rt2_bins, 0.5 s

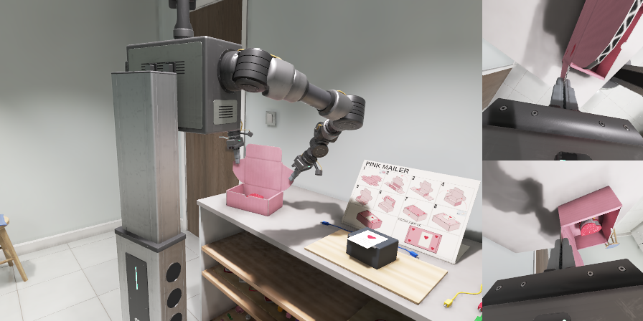R 575 -167 158, 7 59 -80, -99 13 0, 2. L 567 140 197, 3 -17 -98, -98 -20 0, 2. Base. Camera -691 -746 542, 80 55 -22, 57 -82 2

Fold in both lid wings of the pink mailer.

0 114 132 128 127 128 64 246 118 124 128 130 128 197 246 128 128 128
